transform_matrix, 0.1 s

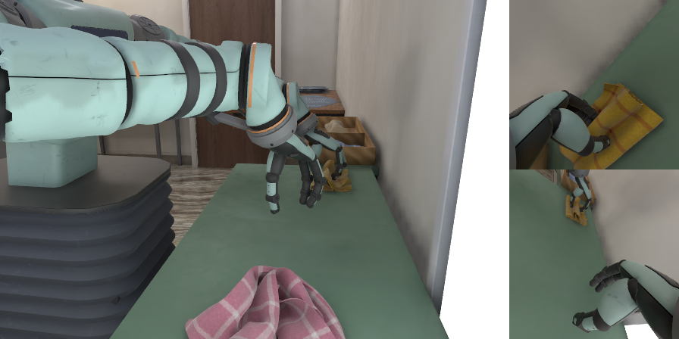R 459 -147 89, -4 -4 -100, 70 71 -6, 46, tips 13 10 104, 18 69 105, 3 69 105. L 521 223 15, 0 0 -100, -100 1 0, 22, tips 13 -22 104, 18 -56 105, 4 -57 105. Base. Camera 489 -668 297, -15 95 -29, 99 15 -1
right matrix: -0.714 0.698 -0.042 0.459 0.700 0.713 -0.038 -0.147 0.004 -0.057 -0.998 0.089; gripper: 0.046; thumb: 0.013 0.010 0.104; index: 0.018 0.069 0.105; middle: 0.003 0.069 0.105
left matrix: -0.006 -1.000 0.005 0.521 -1.000 0.006 -0.001 0.223 0.001 -0.005 -1.000 0.015; gripper: 0.022; thumb: 0.013 -0.022 0.104; index: 0.018 -0.056 0.105; middle: 0.004 -0.057 0.105
base: 0.000 0.000 0.000

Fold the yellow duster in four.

right matrix: -0.714 0.698 -0.043 0.459 0.700 0.713 -0.038 -0.146 0.004 -0.058 -0.998 0.089; thumb: 0.013 0.011 0.104; index: 0.018 0.068 0.105
left matrix: -0.006 -1.000 0.004 0.521 -1.000 0.006 0.000 0.224 0.000 -0.004 -1.000 0.014; gripper: 0.032; thumb: 0.013 -0.016 0.105; index: 0.018 -0.062 0.106; middle: 0.004 -0.063 0.106
